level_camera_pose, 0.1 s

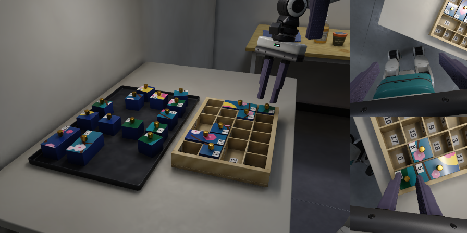R 271 395 846, -16 97 -16, -70 0 72, 32. L 236 122 440, 0 100 0, -19 0 98, 128. Base. Camera 484, 0 48 88, 100 1 0
R568599461484597484430500572032 L559530360500600500481500598128 B500500500

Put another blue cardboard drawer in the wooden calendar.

R561593463486598487433500574044
